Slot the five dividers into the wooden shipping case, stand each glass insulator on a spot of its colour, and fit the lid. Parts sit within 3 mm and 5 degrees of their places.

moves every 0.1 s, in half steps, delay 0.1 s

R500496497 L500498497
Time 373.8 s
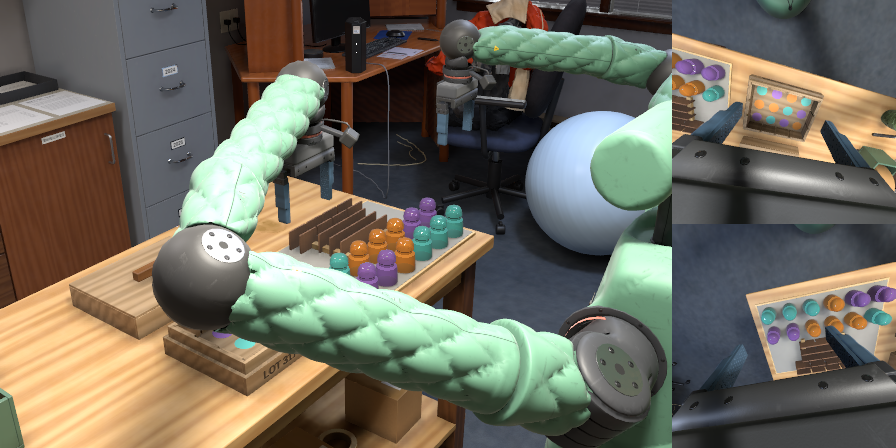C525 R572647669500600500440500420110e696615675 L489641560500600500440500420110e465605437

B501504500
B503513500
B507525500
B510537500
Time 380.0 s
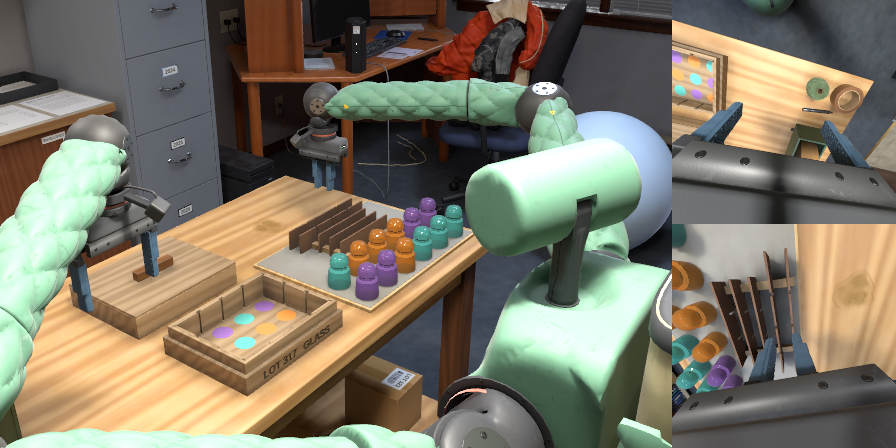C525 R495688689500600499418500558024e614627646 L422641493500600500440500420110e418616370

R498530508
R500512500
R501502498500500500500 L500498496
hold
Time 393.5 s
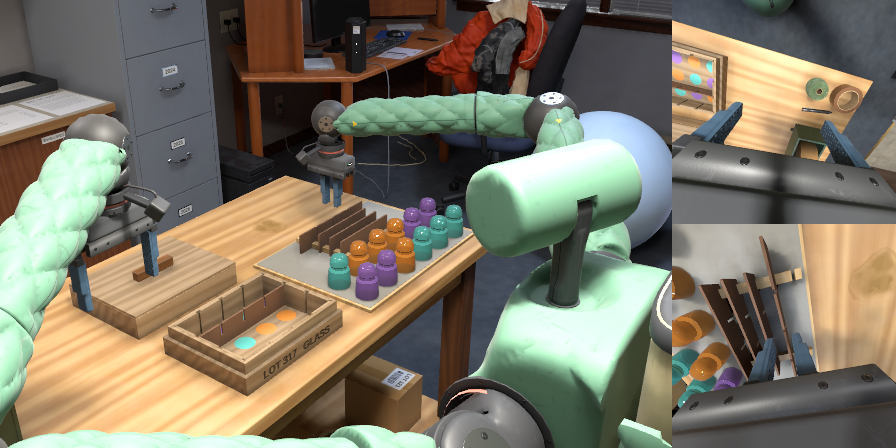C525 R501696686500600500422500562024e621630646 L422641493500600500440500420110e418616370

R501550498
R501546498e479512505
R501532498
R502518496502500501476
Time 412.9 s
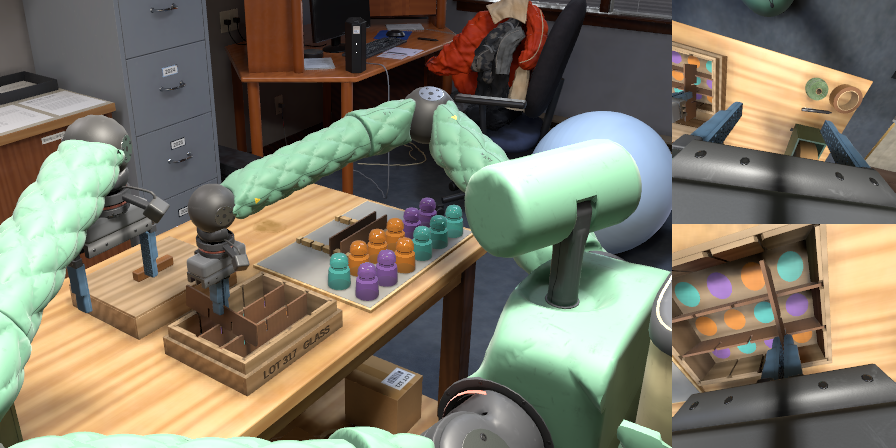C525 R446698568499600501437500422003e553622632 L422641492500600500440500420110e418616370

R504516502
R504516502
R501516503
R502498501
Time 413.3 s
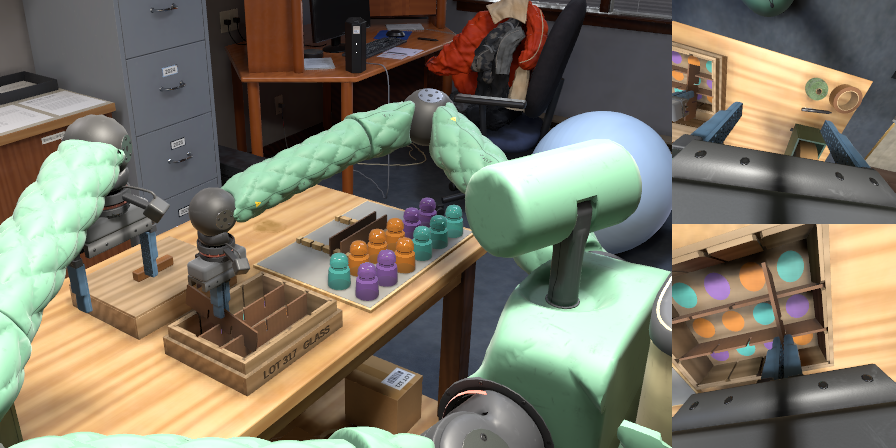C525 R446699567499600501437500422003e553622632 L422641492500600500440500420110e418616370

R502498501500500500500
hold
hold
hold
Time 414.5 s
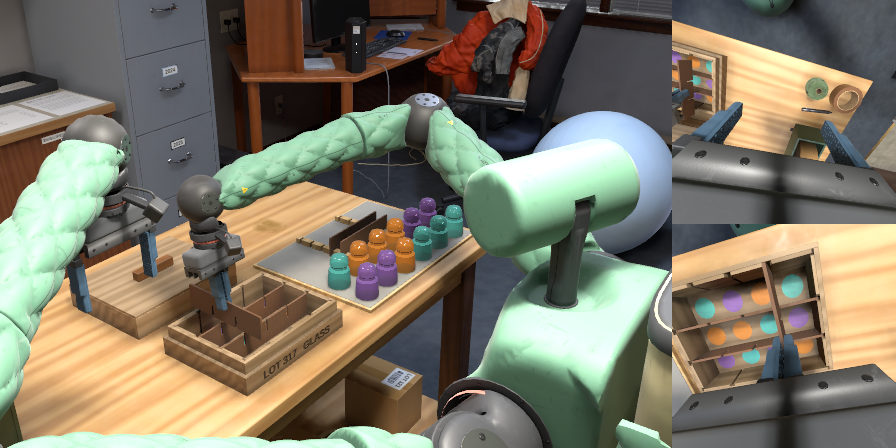C525 R449693565515598487437499422003e552625632 L422641492500600500440500420110e418616370

R518492487e493500496
R513496493e493500496
hold
hold
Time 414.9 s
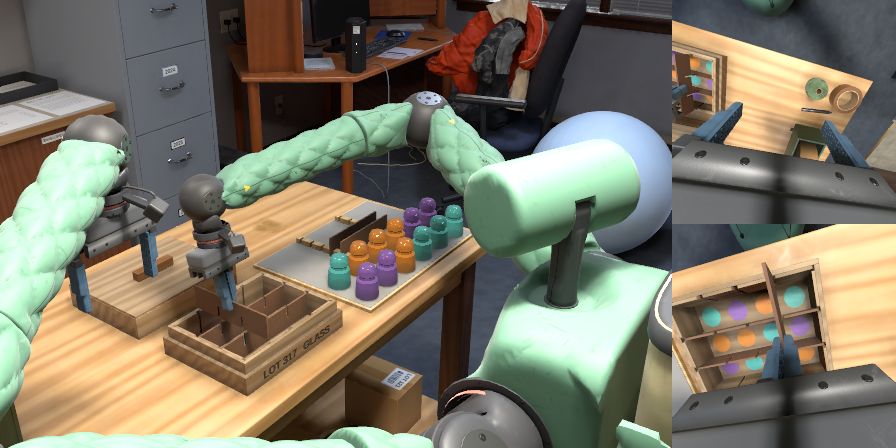C525 R451693563517598487437500422003e552624632 L422641492500600500440500420110e418616370

R503498499
hold
hold
R503496499
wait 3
R503500499
R503504499
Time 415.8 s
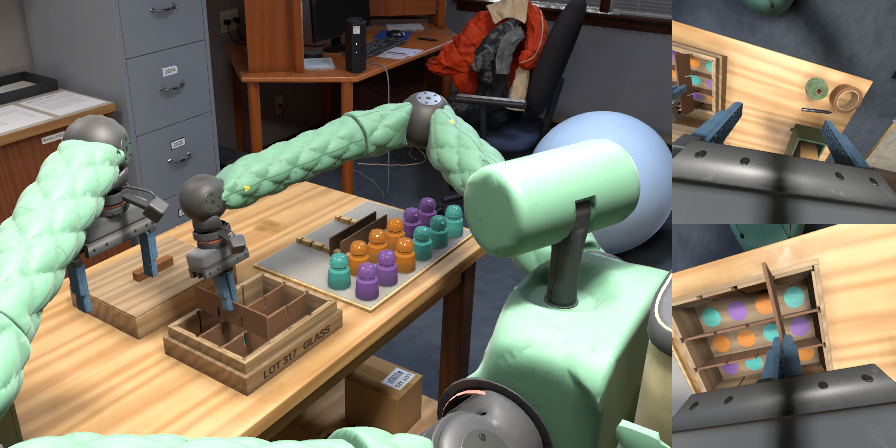C525 R451693563517598487437500422003e552624632 L422641492500600500440500420110e418616370

R503508499
R504508502
R504508502
R504508500
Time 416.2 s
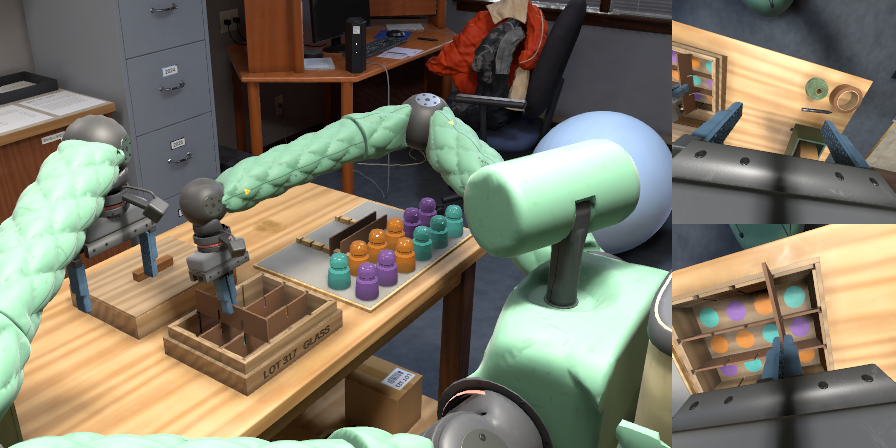C525 R451695563517598487437500422003e552625632 L422641492500600500440500420110e418616370

R503510499
R503510499
R502508501
R502508501
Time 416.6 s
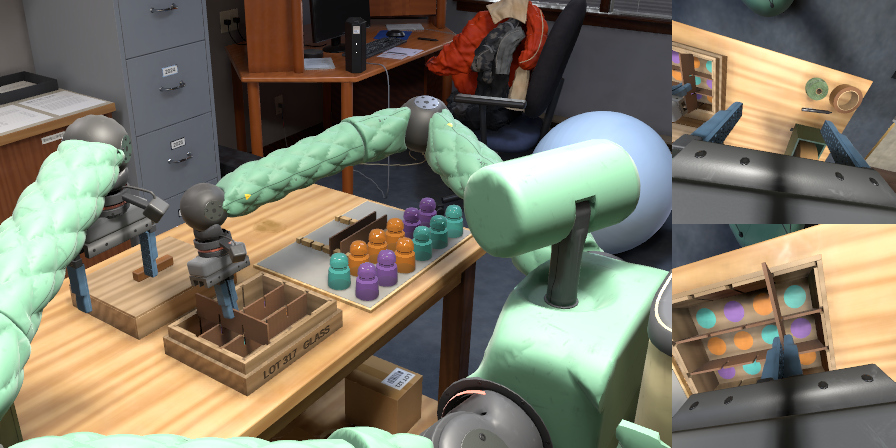C525 R451698563517598487437500422003e551626633 L422641492500600500440500420110e418616370

R502508501
R503510499
R503508499
R503508499
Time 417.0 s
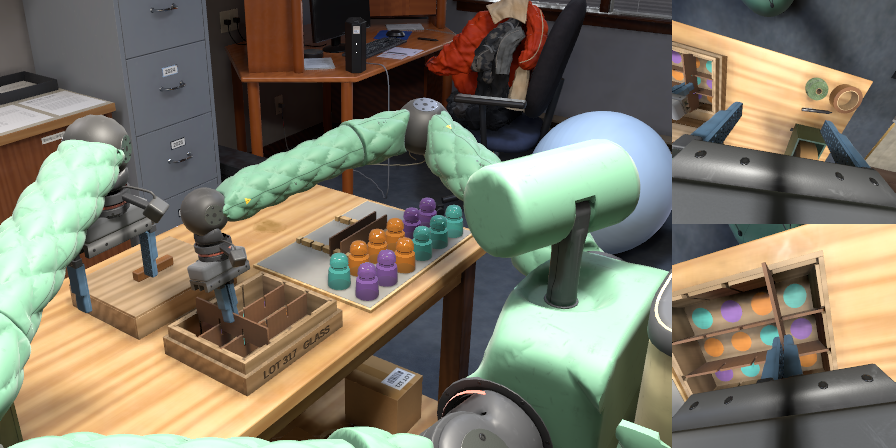C525 R451700563517598487437500422003e551628633 L422641492500600500440500420110e418616370

R503508499
R503510499
R503510499e488506496
R502510501
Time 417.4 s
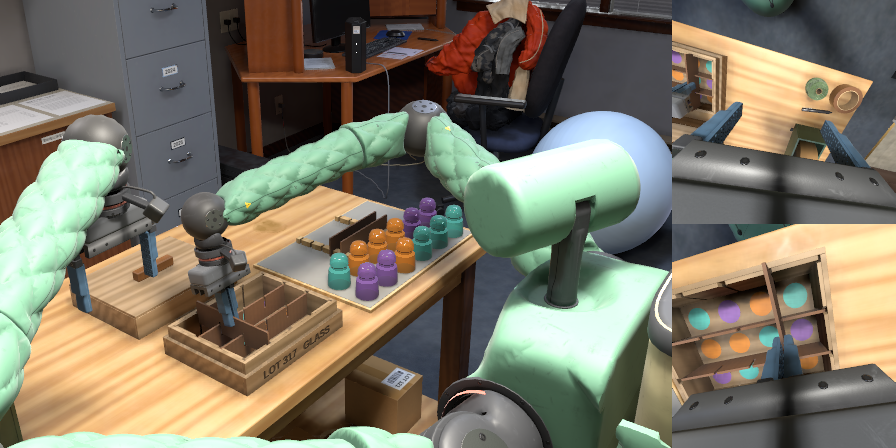C525 R451702563517598487437500422003e551628633 L422641492500600500440500420110e418616370

R502508501
R503508499
R503508499
R503508499
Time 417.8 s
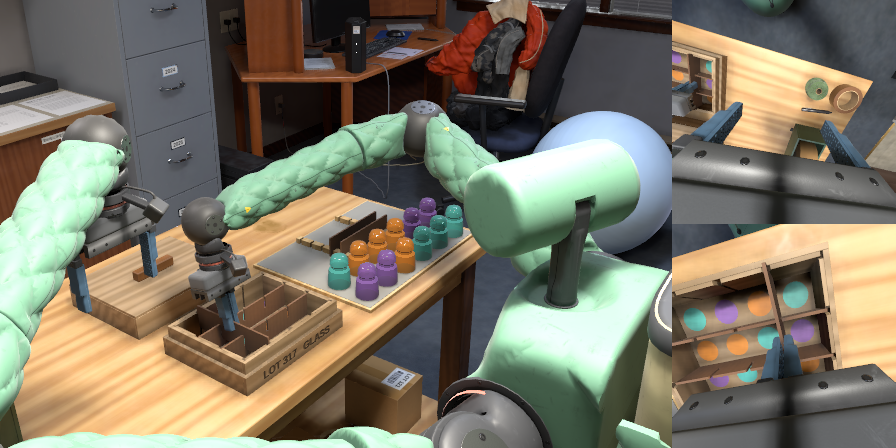C525 R451704563517598487437500422003e550629633 L422641492500600500440500420110e418616370

R502508501
R502508501
R502508501
R503510499
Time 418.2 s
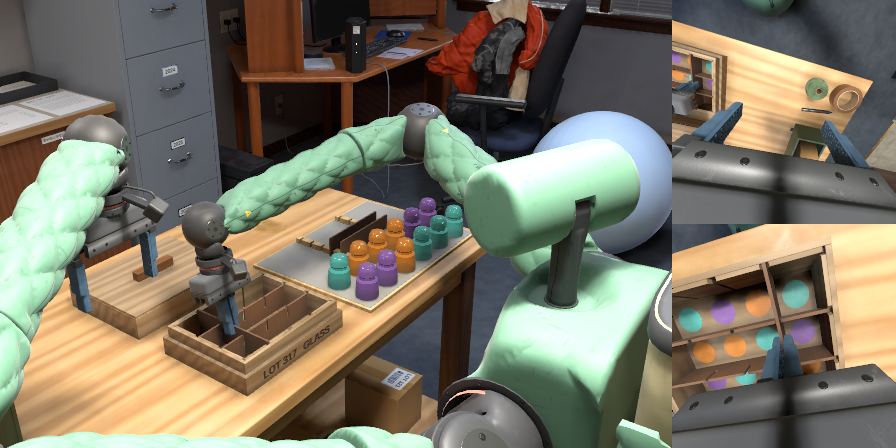C525 R451707563517598487437500422003e550630633 L422641492500600500440500420110e418616370

R503510499
R503508499
R503504499
hold
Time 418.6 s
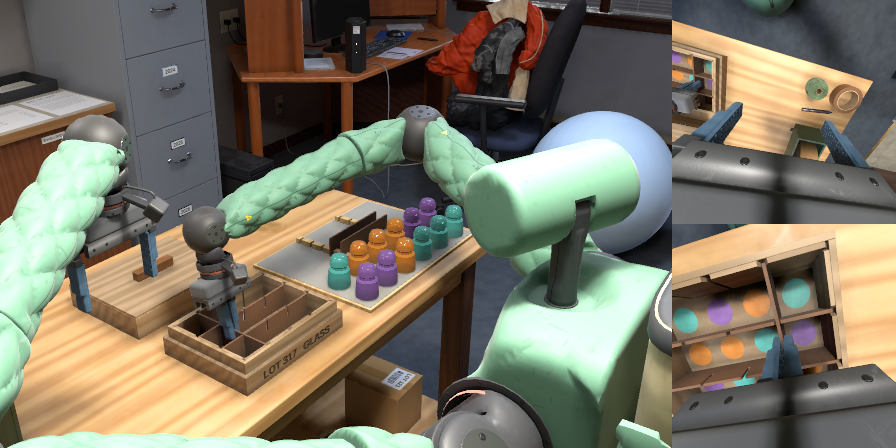C525 R451709563517598487437500422003e550631633 L422641492500600500440500420110e418616370

hold
R503498499
hold
hold
hold
R503498499500500500521
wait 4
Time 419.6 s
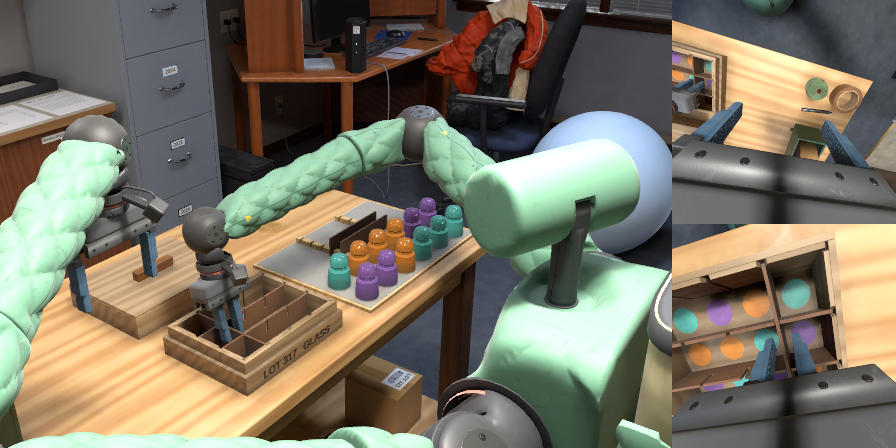C525 R451709563517598487437500422024e549631633 L422641492500600500440500420110e418616370

R504496502
R504490502501500503500
R501476503505500507500
R500456504510500512500
R502432510514502516500
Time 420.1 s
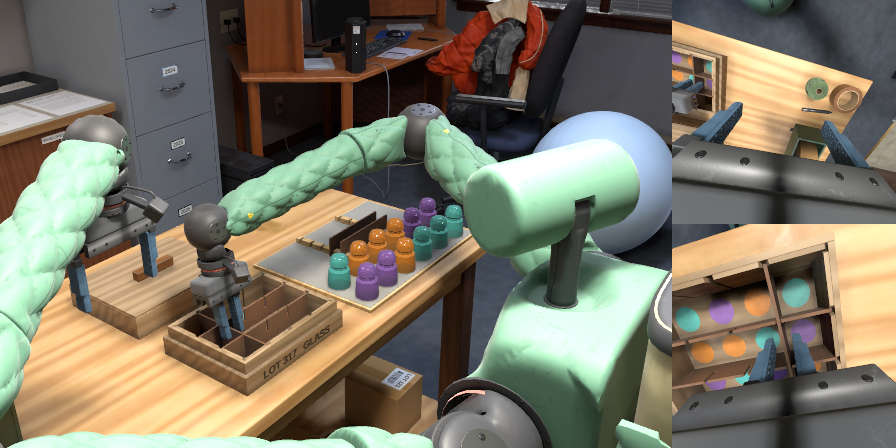C525 R451705564512599490437500422024e551628633 L422641492500600500440500420110e418616370

R510424524515508519500e534454500
R525432550514520516500e556458510
R542454575510530510500e572480523
R552474594506536506500e580498529
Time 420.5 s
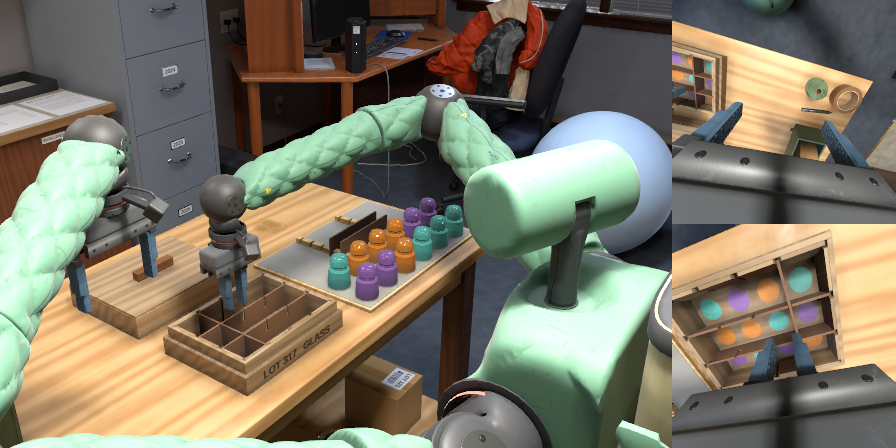C525 R455692573501600499428500431024e564620636 L422641492500600500440500420110e418616370

R558490599502538501500e582504528
R560494605500542500500
R558494599500540500500
R560498600502542501500e579518522
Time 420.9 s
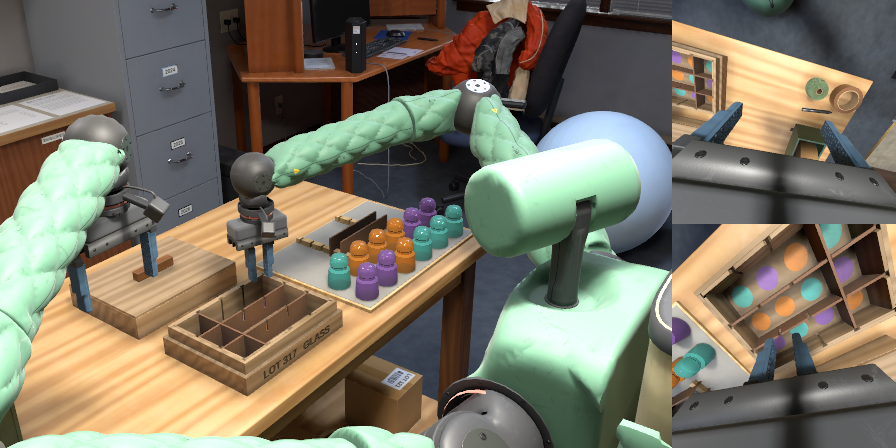C525 R467691593500600499412500453024e583621642 L422641492500600500440500420110e418616370

R562498601503542499500e578518519
R560496600500540500500e574516515
R559498602500540500500e570520513
R560498600500540500500e568520509
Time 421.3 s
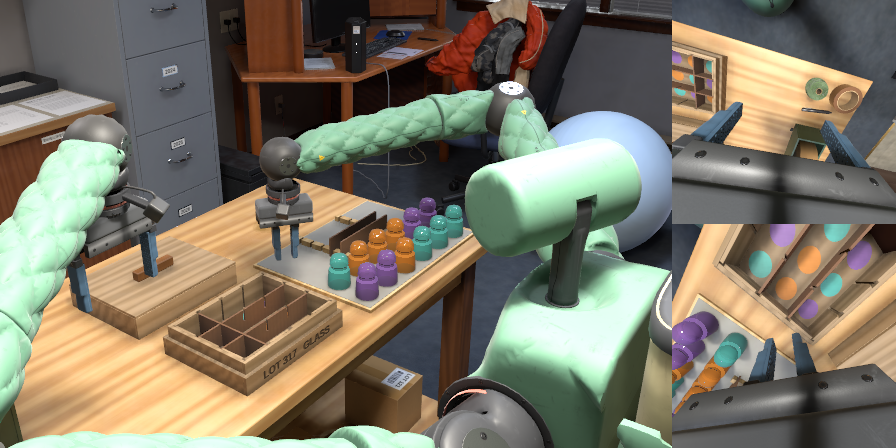C525 R477691611500600500403500477024e597623644 L422641492500600500440500420110e418616370

R560498600501540498500e564522507
R560496600501540498500e561522505
R558496599500540500500e554520504
R559498602502542501500e555520502
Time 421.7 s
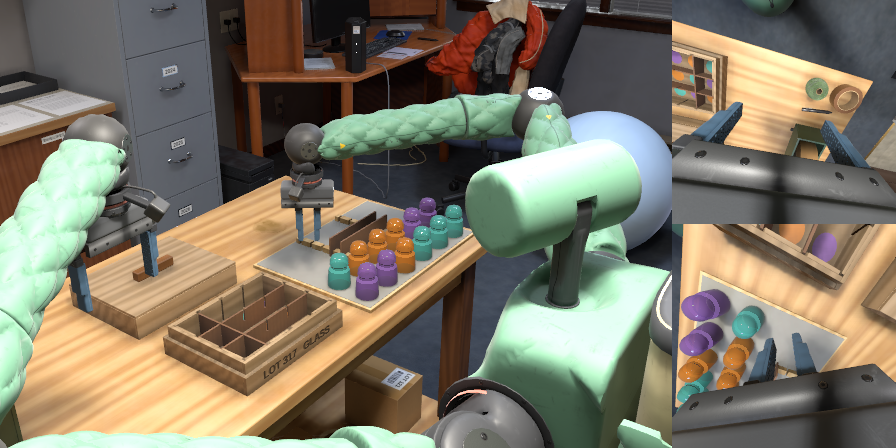C525 R490691635500600499400500510024e617628646 L422641493500600500440500420110e418616370

R560498600502542501500e549522501
R560498600501542498500e543522500
R559496597501540498500e537516499
R556498598503540499500e535516498
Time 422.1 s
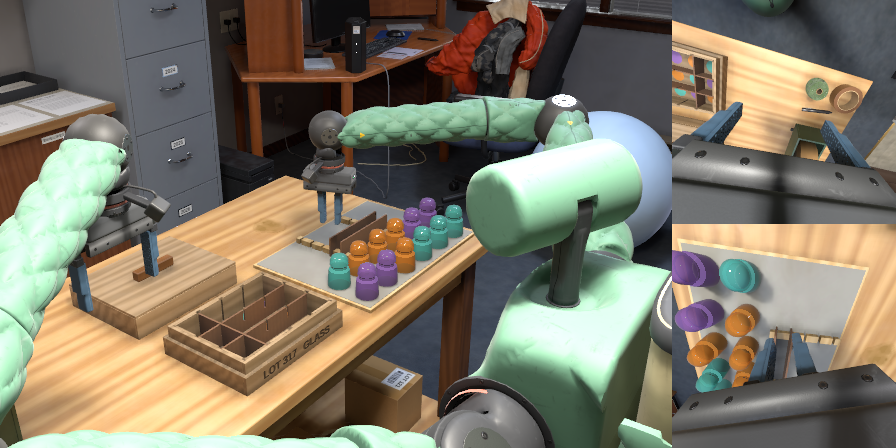C525 R501691653500600499406500535024e626632646 L422641493500600500440500420110e418616370

R555498593502538501500e528516499
R548504580500534500500e521516500
R538506561500526500500e509508500
R526510541501516498500e502506501
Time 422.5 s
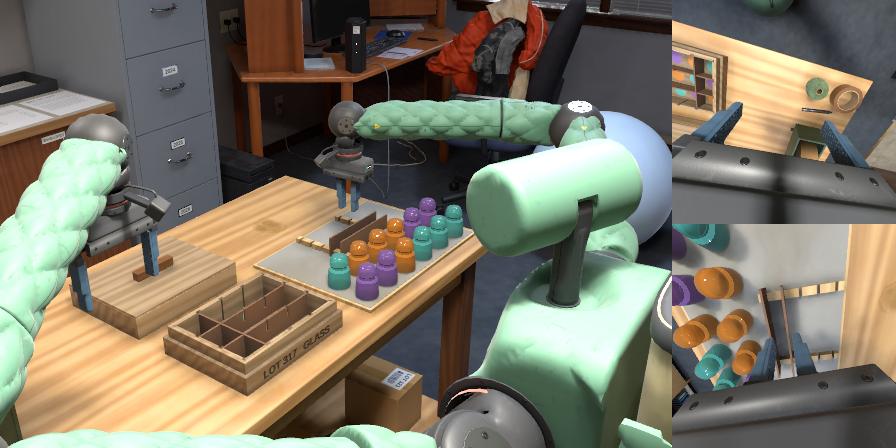C525 R511692671500600499418500558024e635635645 L423640493500600500440500420110e418616370

R514508521503508499500e494508503
Re489504503
R501498498502502501500
R499496497
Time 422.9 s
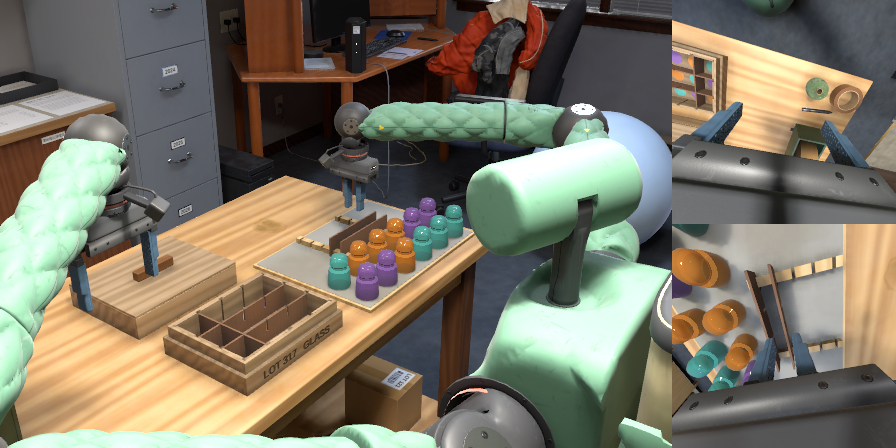C525 R514694676500600500422500562024e637636645 L422641493500600500440500420110e418616370

R501496498500500500500
R499502497
R499514497
R499528497
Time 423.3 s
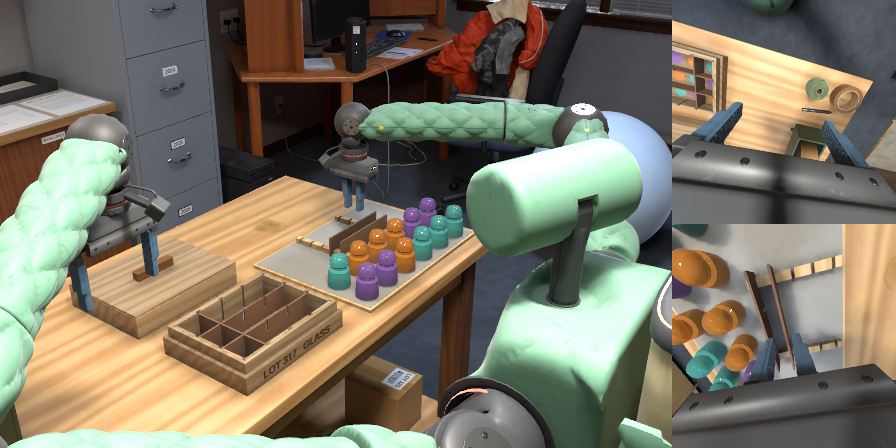C525 R514694676500600500422500563024e637637645 L423641493500600500440500420110e418616370

R500542496
R500548496
R500552496
R501542498
